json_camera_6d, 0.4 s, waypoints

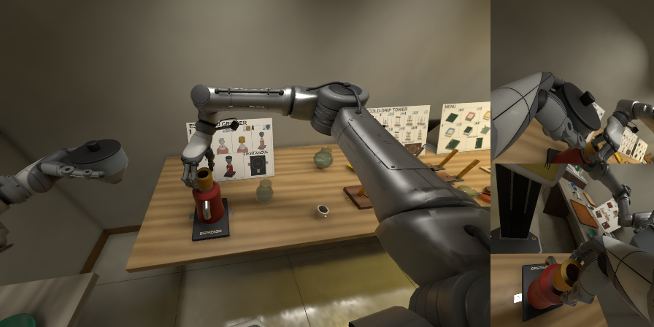R -142 44 556, 1 77 64, -52 55 -65, 71, tips 12 8 134, 26 95 136, 7 95 136, -11 43 71. L -382 -12 441, 92 -11 37, 36 59 -72, 98, tips 9 6 133, 25 -109 135, 7 -107 135, -11 -106 132. Base. Head -13 39. Camera 609, 0 -77 -63
{"right": {"position": [-0.142, 0.044, 0.556], "rotation": [0.854, 0.325, -0.408, -0.521, 0.550, -0.653], "gripper": 0.071, "thumb": [0.012, 0.008, 0.134], "index": [0.026, 0.095, 0.136], "middle": [0.007, 0.095, 0.136], "ring": [-0.011, 0.043, 0.071]}, "left": {"position": [-0.382, -0.012, 0.441], "rotation": [0.140, -0.799, -0.585, 0.365, 0.591, -0.720], "gripper": 0.098, "thumb": [0.009, 0.006, 0.133], "index": [0.025, -0.109, 0.135], "middle": [0.007, -0.107, 0.135], "ring": [-0.011, -0.106, 0.132]}, "base": [0.000, 0.000, 0.000], "head": [-0.220, 0.682]}

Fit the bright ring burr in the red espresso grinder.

{"right": {"position": [-0.142, 0.043, 0.555], "rotation": [0.249, 0.616, -0.748, -0.968, 0.157, -0.194], "gripper": 0.071, "thumb": [0.012, 0.007, 0.134], "index": [0.026, 0.095, 0.136], "middle": [0.007, 0.095, 0.136], "ring": [-0.011, 0.043, 0.071]}, "left": {"position": [-0.383, -0.012, 0.440], "rotation": [0.140, -0.799, -0.585, 0.365, 0.591, -0.719], "gripper": 0.083, "thumb": [0.006, -0.036, 0.133], "index": [0.024, -0.089, 0.138], "middle": [0.006, -0.088, 0.134], "ring": [-0.011, -0.100, 0.133]}, "base": [0.000, 0.000, 0.000], "head": [-0.220, 0.682]}
